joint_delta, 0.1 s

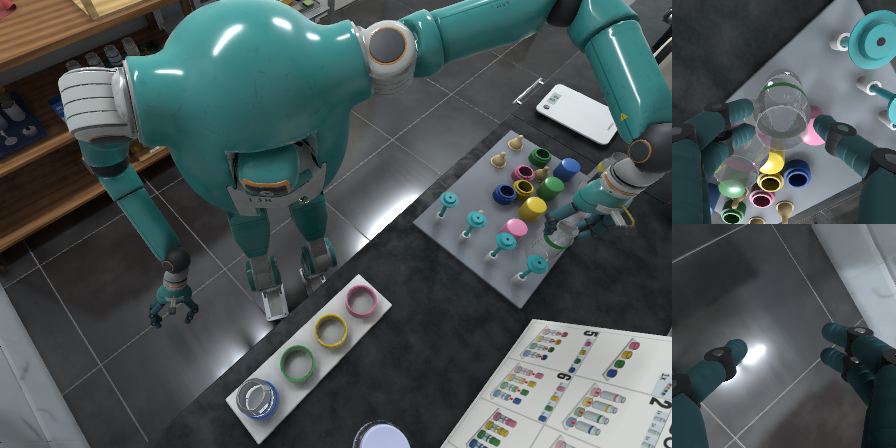R joints -18 24 -21 92 149 45 -36, 148 -386 465, 35 -37 -86, -15 -93 34, 61, tips 0 -39 145, 12 39 146, -12 39 146. L joints 85 110 -79 101 -75 75 -98, 399 526 930, 1 0 -100, -31 -95 -1, 49, tips 0 33 146, 12 -33 147, -12 -33 147. Torso joints 439. Base. Camera 576 -50 1536, -48 19 -86, 33 94 3

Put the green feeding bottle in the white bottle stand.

R500500500500500500500499t500500500i500500500m500500500 L500500500500500499501497t500498500i500503500m500503500 B500500500
